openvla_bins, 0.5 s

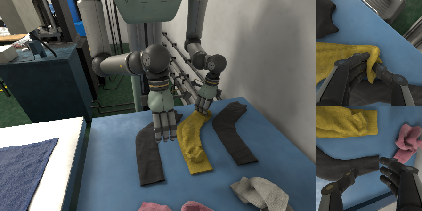R 16 87 530, 9 94 34, 18 32 -93, 46, tips 0 -32 145, 23 31 147, 0 31 147, -23 31 147. L 223 23 791, -6 82 56, 72 -35 59, 5, tips 0 13 144, 23 -7 146, 0 -10 147, -23 -8 146. Base. Camera 1378, -2 -78 -62

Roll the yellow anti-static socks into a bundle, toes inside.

128 128 128 128 128 128 93 128 128 128 128 128 128 128 128 128 128 128 128 117 123 112 146 145 106 5 128 128 128 128 128 128 128 128 128 128 128 128 128 128 128
